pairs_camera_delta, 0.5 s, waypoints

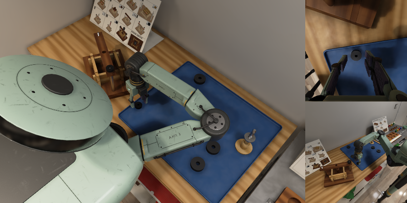R -65 -1 1215, -2 57 82, 81 -47 34, 49. Base. Camera 1046, 2 -57 -82

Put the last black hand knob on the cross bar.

position x=+0 y=+14 z=+20 rotation rx=+0.1 ry=+0.1 rz=+0.2 | base forward=-1 left=+0 turn_left=+0.0
